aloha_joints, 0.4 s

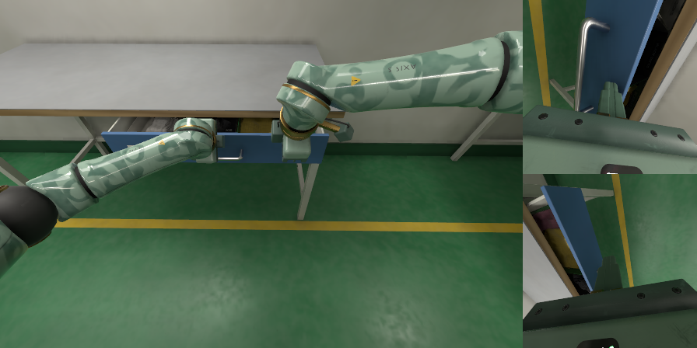R joints 126 21 -109 99 -126 81 149, 629 -63 176, 41 2 -91, -91 1 -41, 0. L joints 85 27 -75 83 45 -74 -6, 760 142 95, 75 -1 -66, 66 0 75, 0. Torso joints 127. Base. Head 0 48. Camera 251 0 517, 67 0 -74, 0 -100 0
[1.476, 0.470, -1.310, 1.448, 0.789, -1.286, -0.098, 0.00, 2.191, 0.368, -1.903, 1.727, -2.194, 1.409, 2.600, 0.00, 0.127, 0.000, 0.000, 0.000, 0.000, 0.839]

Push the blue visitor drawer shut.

[1.493, 0.414, -1.311, 1.299, 0.727, -1.171, -0.158, 0.00, 2.189, 0.368, -1.903, 1.724, -2.193, 1.408, 2.598, 0.00, 0.127, 0.000, 0.000, 0.001, 0.000, 0.838]
